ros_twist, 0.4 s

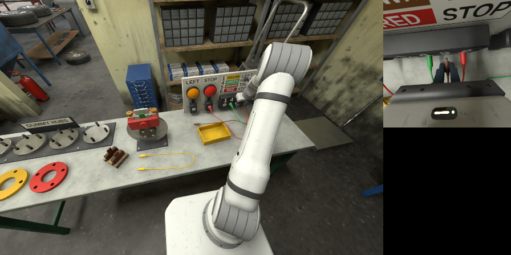R 634 -291 69, 38 1 -93, 2 -100 0, 13. Base. Head -10 49. Camera 1 136 654, 65 -12 -75, -18 -98 0

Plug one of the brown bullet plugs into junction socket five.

twist: {linear: {x: 0.038, y: 0.001, z: 0.000}, angular: {x: 0.00, y: 0.00, z: 0.00}}
gripper: {position: 0.000}
cmd_vel: {linear: {x: 0.000, y: 0.000}, angular: {z: 0.000}}
head: {pan: 0.00, tilt: 0.00}
